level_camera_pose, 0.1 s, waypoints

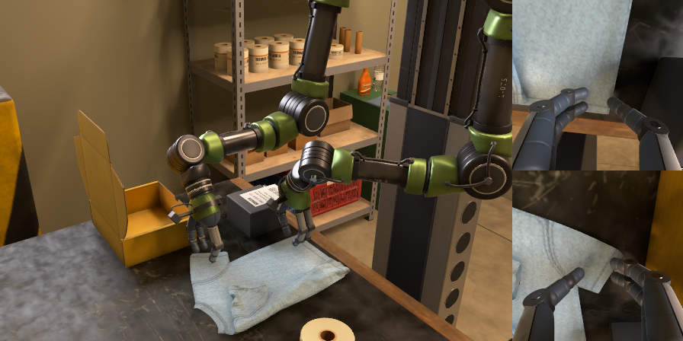R -119 731 1066, 0 100 0, -60 0 80, 36, tips 0 -27 146, 12 26 147, -12 26 147. L 91 732 1135, 0 100 0, -60 0 80, 26, tips 0 22 145, 12 -21 147, -12 -21 147. Base. Camera 1612, 0 44 90, 100 0 0
R470683516500600500440500580036t500500500i500500500m500500500 L523683534500600500440500580026t500500500i500500500m500500500 B500500500

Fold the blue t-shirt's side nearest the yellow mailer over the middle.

R470684516500600500440500580036 L522684534500600500440501580026 B500501500
